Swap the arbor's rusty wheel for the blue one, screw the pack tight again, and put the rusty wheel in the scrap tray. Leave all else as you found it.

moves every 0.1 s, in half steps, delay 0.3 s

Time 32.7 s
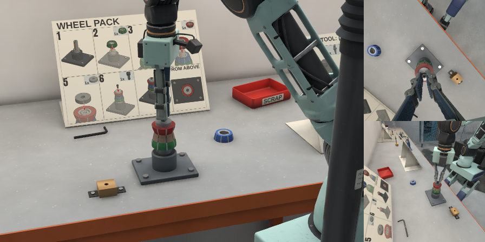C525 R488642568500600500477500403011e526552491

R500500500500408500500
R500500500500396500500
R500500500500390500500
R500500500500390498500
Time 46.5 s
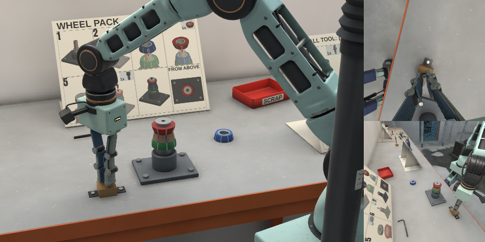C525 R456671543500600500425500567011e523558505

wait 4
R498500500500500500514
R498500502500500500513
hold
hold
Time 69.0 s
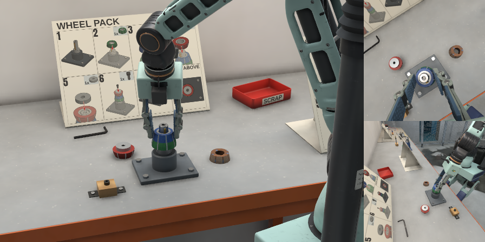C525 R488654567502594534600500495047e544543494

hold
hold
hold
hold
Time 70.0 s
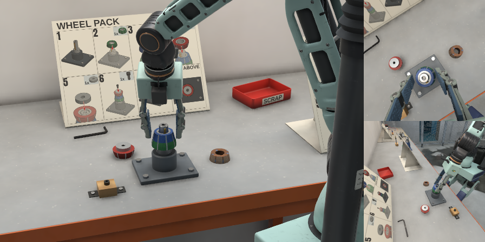C525 R488654567502594534600500495061e544543494

R500466500500500500511
R489444506
R473432515
R443452534
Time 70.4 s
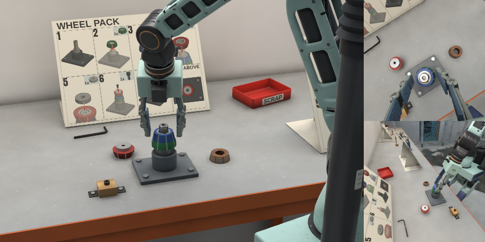C525 R488652567502594534600500495061e544543493

R415490552
R410536557
R422568551
R443586536
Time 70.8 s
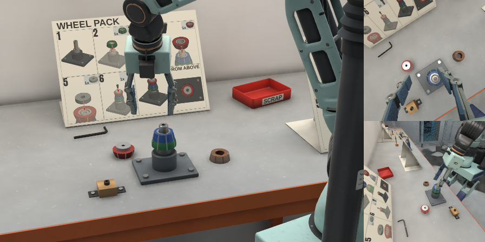C525 R479641572502594534600500495072e543544494

R463594524
R480578511
R491554504
R498528502
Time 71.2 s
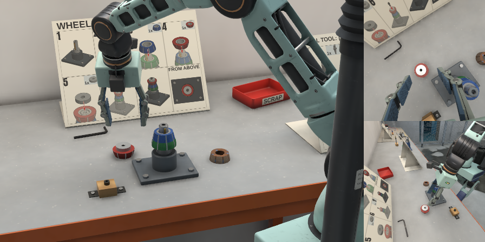C525 R464656582503594534600499495072e524556504

R502512500
R502502500
hold
hold
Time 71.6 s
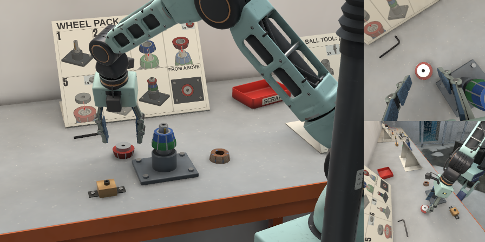C525 R462666583502594534600499495072e519561506

R499510504
R499522508
R498534512
R498538514
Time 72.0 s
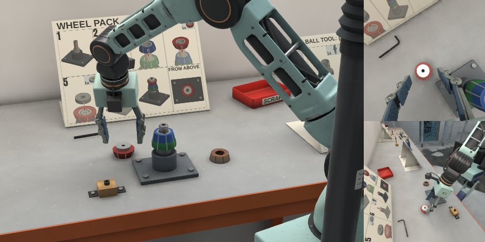C525 R462666583502594534600500495072e519561506

R498536512
R499526508
R501514506
R502506502
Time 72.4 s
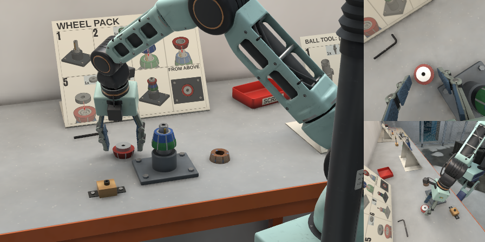C525 R462674586502594534600499495072e516564508

hold
R498500500500500500460
R500500500500500500460
R500500500500500500460
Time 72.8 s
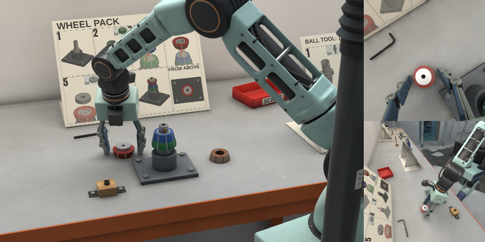C525 R462676587502594534600500495072e515566510

R500500500500500500460
R500500500500500500460
R500500500500500500490
R500500500500500500490
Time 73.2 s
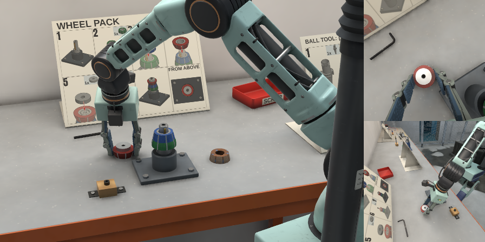C525 R462676586502594534600500495051e515566510

R500500500500500500490
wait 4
R500484500
R500466500
R505442497
R509428494
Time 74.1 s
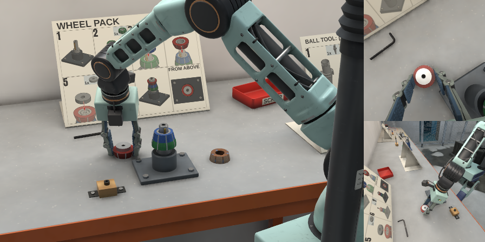C525 R462676586502594534600499495051e515566510

R514422488
R521422484
R531426475
R538432470
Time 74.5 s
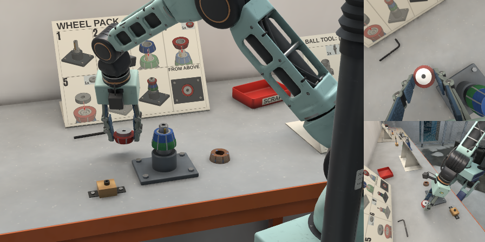C525 R463663585502594534600500495051e519561508

R545440465
R552448461
R559456456
R561466454500500498500
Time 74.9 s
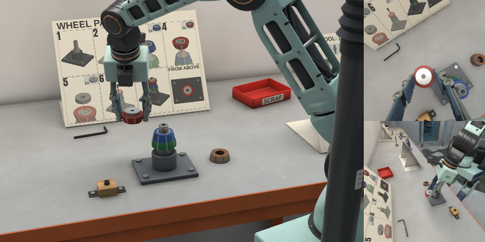C525 R470648580502594535600500495051e529552502

R555486457
R545502463
R528516479
R512520490
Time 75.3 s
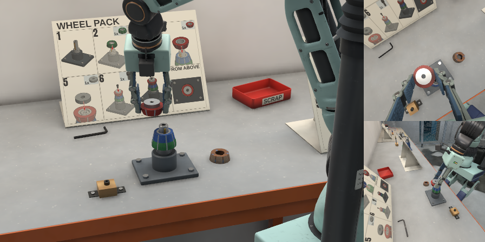C525 R483640570502594535600500496051e544544495

R503514496
R500502498500498500500
hold
R500498500
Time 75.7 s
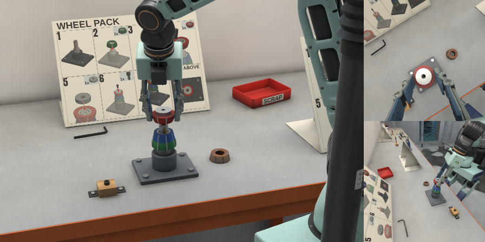C525 R488643566502594535600499495051e549541492

hold
R500504500
R500508500
R498510500
R498508500
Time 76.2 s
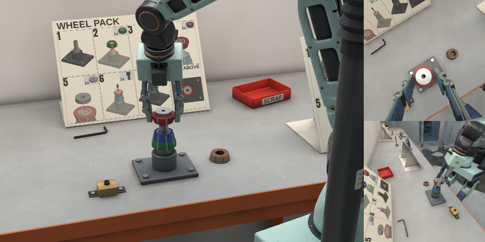C525 R488643566502594535600499496051e549541492

R500508500
R502510500
R500510500
R500508500
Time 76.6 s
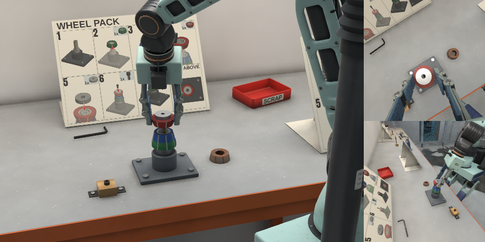C525 R488646566502594535600499496051e548542492

R500508500
R500508500
R500508498
R500508498
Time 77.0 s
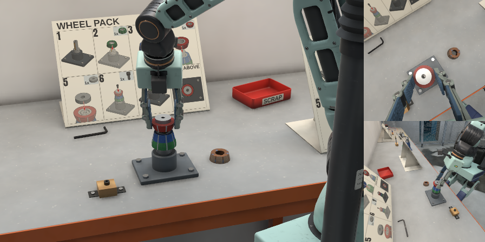C525 R488648566502594535600499496051e547542493

hold
hold
R500498500
hold
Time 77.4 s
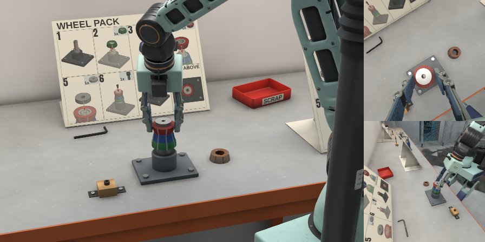C525 R488650566502594535600499496051e546542493

hold
hold
R500500500500500500516
hold
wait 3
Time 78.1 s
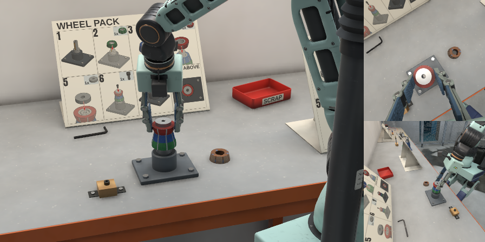C525 R488650566502594535600499496051e546542493

hold
R500494500
R500478500
R496464497500494500500
R489460492496476499500
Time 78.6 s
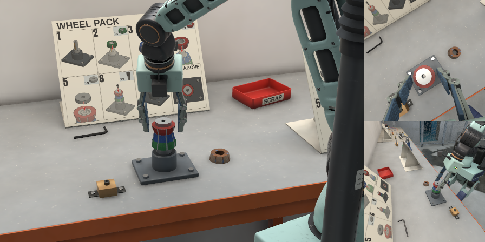C525 R488650566502594535600499496067e546542493

R480468486494456499500
R473484481492440497500
R464500473491432496500
R460506472491426494500
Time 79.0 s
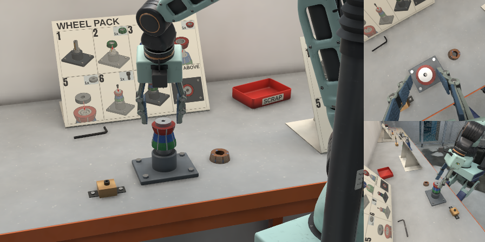C525 R487643565499594534600499505067e550541492

R462510473491426494461
R462516473491426492500
R462520473492424490500
R463520471494422491500
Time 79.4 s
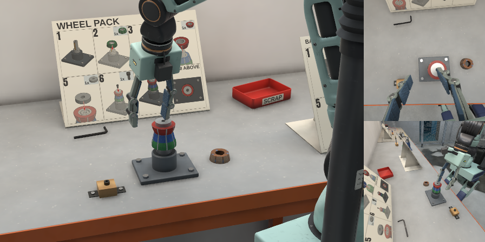C525 R480642560487596524585498552067e553541494

R464522473496424491500
R464524473496424489500
R466528474498422489500
R468530476500422490500
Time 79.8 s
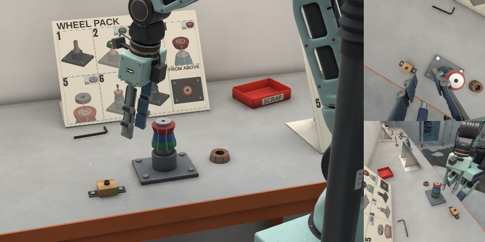C525 R471646554484598509543499590035e547543499

R470532476502422488500
R471534479504422489500
R475538481504424491500
R479540484506430491500e464524510
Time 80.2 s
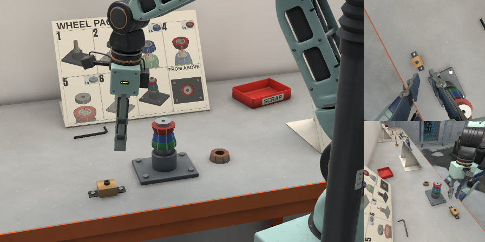C525 R464651548490599499485499599028e539548506

R482542489505446495500e469520504
R486548489502470498500
R493548495
R496540497
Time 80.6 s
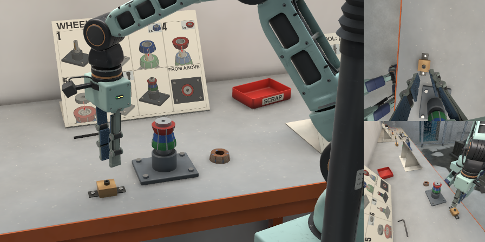C525 R458659544499600499435500576028e531553510

R498526498500500500472
R500512500
hold
hold
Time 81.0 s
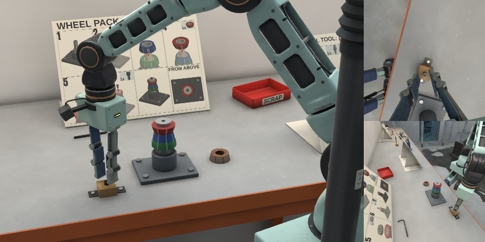C525 R456669543500600500425500566028e526557511

hold
hold
hold
hold
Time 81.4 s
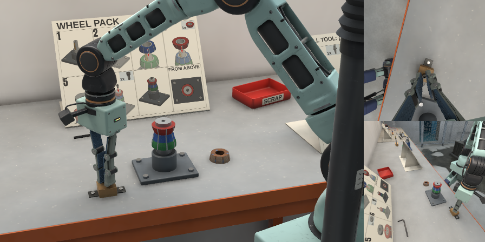C525 R456671543500600500425500566011e526558512

R500486500
R500472500
R502462500
R502458500500498500500
R506446503500480498500
R512434510500458498500
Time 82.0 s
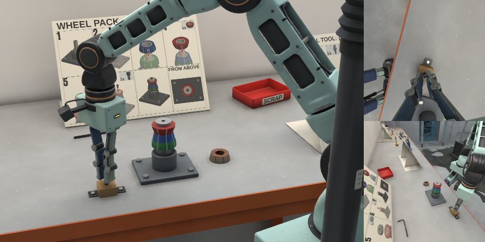C525 R456668543500600500425500566011e527557511

R530424524500442500500
R546414537500428500500
R559418547500422500500
R566428553500422498500
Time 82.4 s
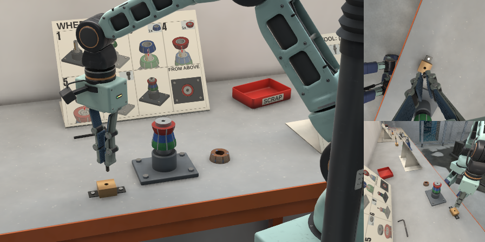C525 R457656544501600500416500554011e531553510

R575438558500420498500
R578448561500422498500
R575466558500430498500
R562486550500442498500
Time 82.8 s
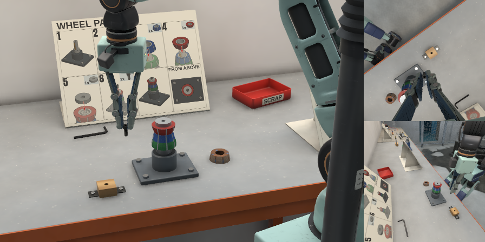C525 R469639553499600500400499500011e544547511

R541506532500466498500
R518518513500488498500
R505516505
hold
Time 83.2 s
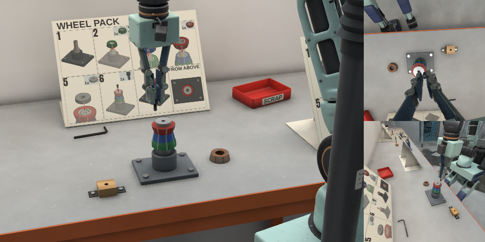C525 R485631566499600500414499450011e553545512

hold
hold
R498502500
R500506500
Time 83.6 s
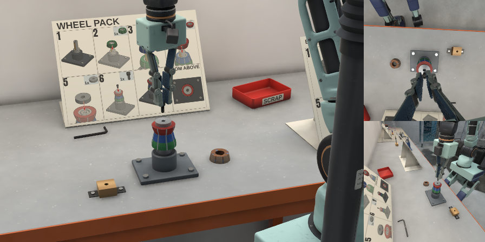C525 R488633568500600500416500445011e554545513

R500510500
R500512500
R500512500
R500512500
R500510500
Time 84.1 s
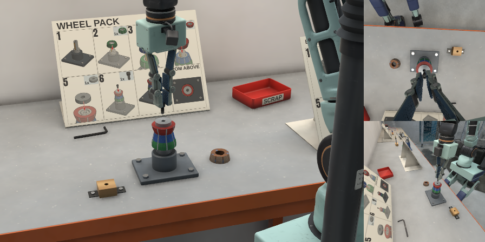C525 R488635568500600500416500445011e554545513

R500510500
R500510500
R500512500
R500512500
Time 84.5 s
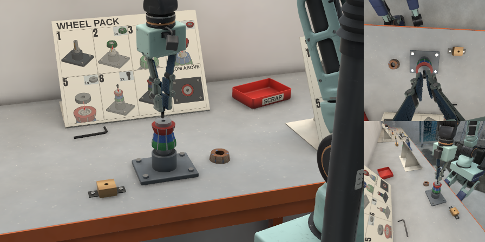C525 R488637568500600500416500445011e553545513

R500500500
hold
hold
hold
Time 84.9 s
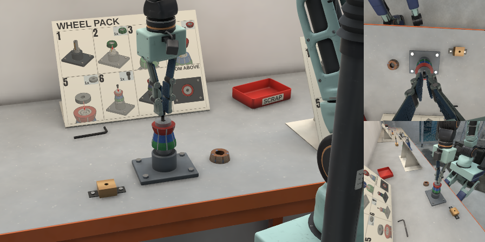C525 R488640568500600500416500445011e553546514

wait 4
R500504500
R500506500
R500506500
R500504500
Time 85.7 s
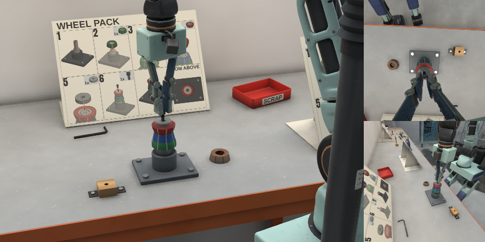C525 R488639568500600500416500445011e553545514

R500506500
R500506500
R500506500
R500504500
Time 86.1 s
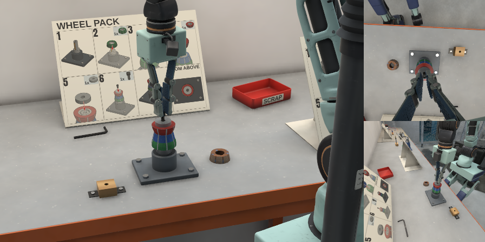C525 R488640568500600500416500445011e553546514

R500506500
hold
R498504502
R498506502
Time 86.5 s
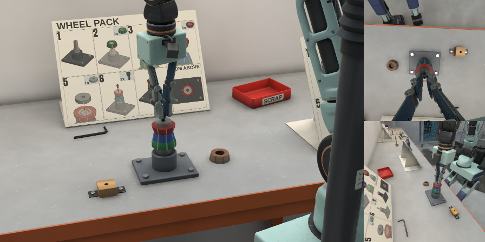C525 R488641567500600500416500445011e553546514

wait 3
R500506500
hold
R500504500
hold
R498506500
R500506502
hold
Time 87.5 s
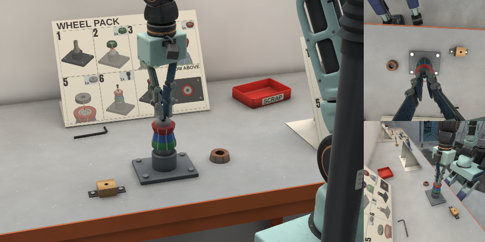C525 R488642567500600500416500445011e553546514

R502506500
R500506498
hold
R498506500
hold
R498506498
R496504499
R496506501
R497506504
hold
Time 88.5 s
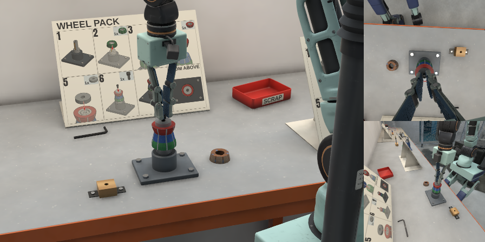C525 R488642567500600500416500445011e553546514

hold
R499504504
hold
R501506504
R503506505
R504506503
hold
R504506501
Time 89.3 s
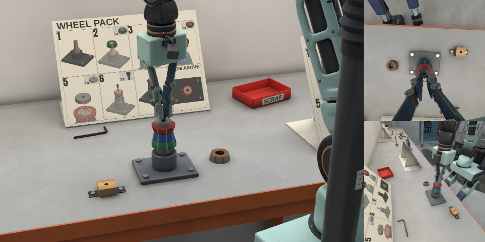C525 R488642567500600500416500445011e553546514

R504506499
hold
R505506497
R503506496
R501506494
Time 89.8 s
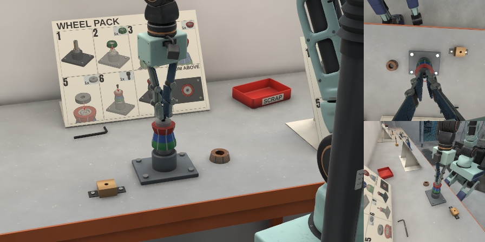C525 R488642567499600500416500445011e553546514

hold
R499506494
R497506495
R495506495
hold
R492506497
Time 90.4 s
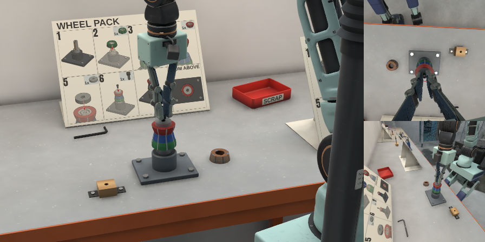C525 R488642567500600501416500446011e553545514

hold
R490506498
R490506500
R491506503
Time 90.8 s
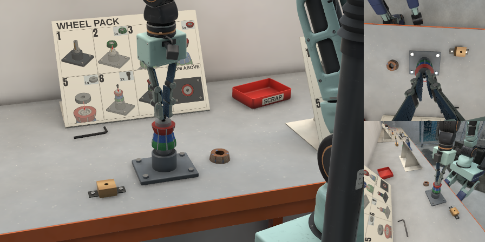C525 R488642567500600501416501446011e553546514

R493506503
R495504503
R498504502
R500506500
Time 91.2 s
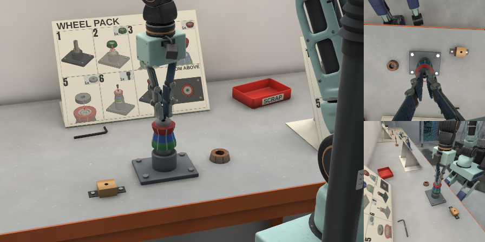C525 R488642567501600500416501446011e552546515

R502506500
R502504498
R504506499
hold
